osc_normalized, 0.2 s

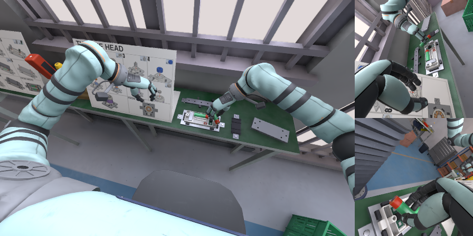R 443 -50 849, -4 7 -100, -48 88 8, 13, tips 13 26 104, 20 51 106, 6 51 105. L 402 214 943, 0 -1 -100, -50 86 -1, 23, tips 13 -22 104, 20 -57 105, 6 -57 105. Base. Head 14 52. Camera 144 19 1324, 47 15 -87, 24 -97 -4

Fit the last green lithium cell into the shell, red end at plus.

[-0.036, 0.120, -0.006, 0.009, 0.019, 0.443, 1.00, 0.000, 0.000, 0.000, 0.000, 0.000, 0.000, 0.000, 0.000, 0.000, 0.000, 0.000, 0.000, 0.000, 0.000, 0.000, 0.44, 0.000, 0.000, 0.000, 0.000, 0.000, 0.000, 0.000, 0.000, 0.000, 0.000, 0.000, 0.000, 0.000, 0.000]
